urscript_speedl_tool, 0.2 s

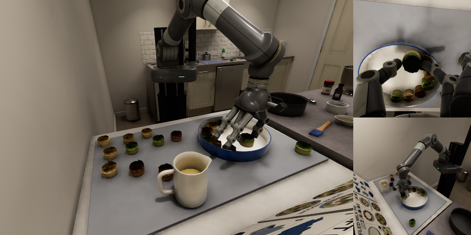R 244 324 514, -3 100 -2, -92 -4 -38, 47, tips 0 -37 176, 30 113 166, 0 33 178, -30 113 166. Base. Camera 435, -2 43 90, 100 4 0

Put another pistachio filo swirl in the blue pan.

speedl(in_tool([-0.001, -0.001, 0.057, 0.00, 0.00, 0.00]), a=5)
rq_move(202)
set_thumb([0.000, 0.000, 0.000])
set_index([0.000, 0.000, 0.000])
set_middle([0.000, 0.000, 0.000])
set_ring([0.000, 0.000, 0.000])
set_base([0.000, 0.000, 0.00])
